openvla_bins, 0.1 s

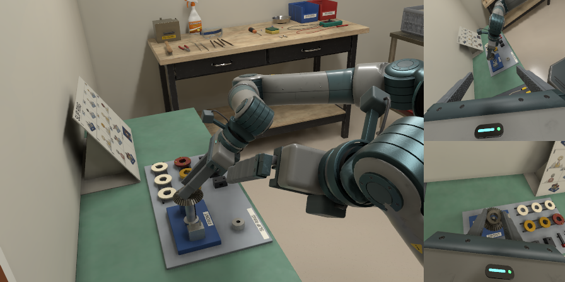R -64 117 959, -62 67 41, 7 -47 88, 43. L 97 66 578, -29 17 94, 94 23 24, 128. Base. Camera 685, -8 -88 -47

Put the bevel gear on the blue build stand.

128 129 129 128 128 128 65 128 128 128 128 128 128 255 128 128 128
